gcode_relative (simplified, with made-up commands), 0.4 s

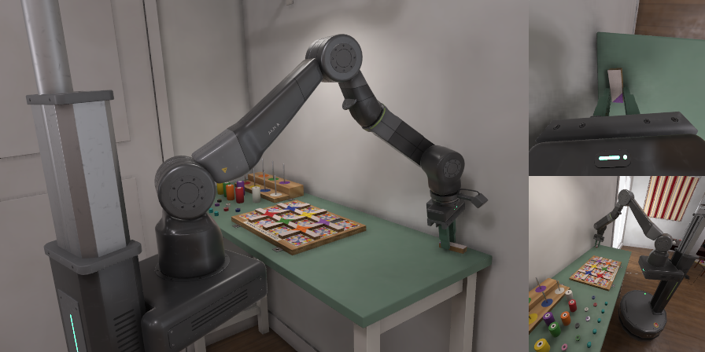R 608 -372 21, 22 -2 -97, -97 11 -23, 22. Base. Camera -456 -707 478, 72 66 -24, 66 -75 -6

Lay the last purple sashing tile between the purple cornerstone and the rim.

G91 G1 X0.3 Y6.4 Z5.7 A0.1 B0.0 C1.5 S0.0
